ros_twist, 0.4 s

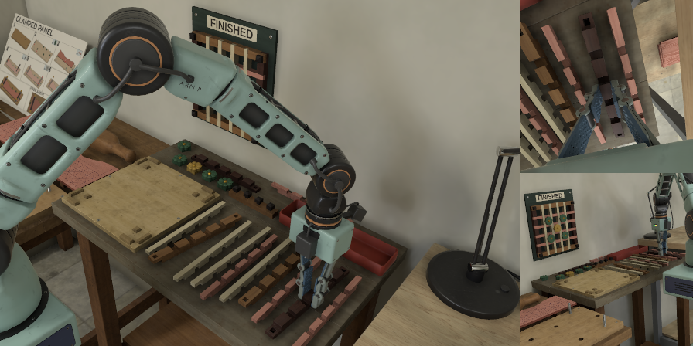R 451 -333 27, 0 0 -100, -8 -100 0, 19. Base. Camera -151 -636 725, 67 50 -55, 62 -78 5

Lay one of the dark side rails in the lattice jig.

twist: {linear: {x: -0.001, y: 0.064, z: 0.111}, angular: {x: 0.00, y: 0.00, z: 0.00}}
gripper: {position: 0.011}
cmd_vel: {linear: {x: 0.000, y: 0.000}, angular: {z: 0.000}}
